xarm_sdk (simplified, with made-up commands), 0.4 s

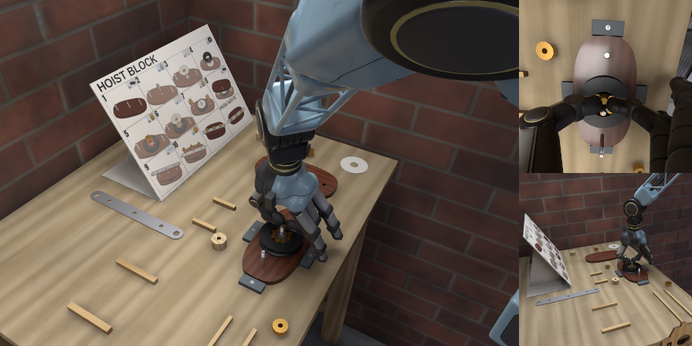R 573 172 50, 5 -14 -99, -96 -29 -1, 4, tips 0 -16 158, 30 101 174, 0 11 160, -30 94 176. Camera 160 645 688, 56 -54 -63, -68 -73 2
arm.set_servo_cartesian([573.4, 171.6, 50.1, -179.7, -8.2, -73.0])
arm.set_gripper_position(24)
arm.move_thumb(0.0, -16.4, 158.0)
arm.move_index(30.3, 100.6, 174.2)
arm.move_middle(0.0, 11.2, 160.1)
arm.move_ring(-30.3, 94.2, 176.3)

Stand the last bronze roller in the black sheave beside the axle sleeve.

arm.set_servo_cartesian([573.9, 171.2, 45.6, -179.7, -8.2, -73.0])
arm.set_gripper_position(0)
arm.move_thumb(0.0, -11.4, 154.9)
arm.move_index(30.3, 100.4, 174.3)
arm.move_middle(0.0, 3.2, 156.0)
arm.move_ring(-30.3, 94.1, 176.3)
